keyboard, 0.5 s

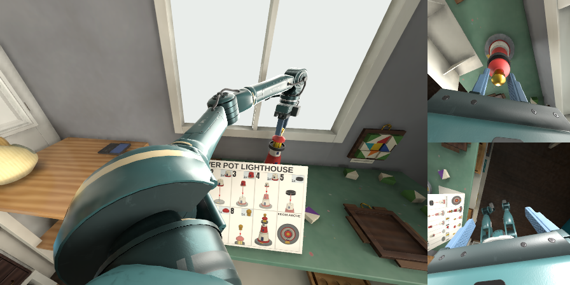R 383 141 -29, 0 100 0, 42 0 -91, 110. L 287 275 549, -1 100 -1, 69 1 73, 39. Base. Head 65 31. Camera 583, 0 52 85, 100 0 0

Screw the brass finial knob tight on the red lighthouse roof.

L> q19 x13
